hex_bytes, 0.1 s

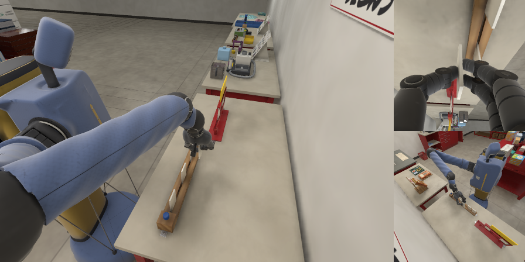R 27 603 648, 12 87 48, -97 0 25, 0, tips 0 -11 176, 15 11 178, -15 11 177. Camera 1611, 1 62 78, 100 -2 0

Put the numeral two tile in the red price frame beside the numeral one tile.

6FE7E289F800800800FFF800800800800800800800800800
